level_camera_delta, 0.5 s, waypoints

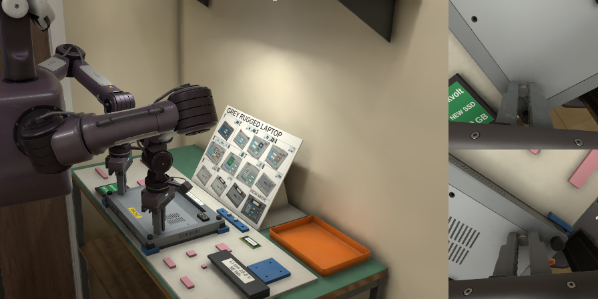R -170 723 1262, 0 100 0, -33 0 -94, 12. L -317 723 1502, -1 100 0, -10 0 -99, 11. Base. Camera 1564, 1 36 93, 100 -1 0

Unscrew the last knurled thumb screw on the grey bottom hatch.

R501500501500377500488 L502501500500377499489 B500500500
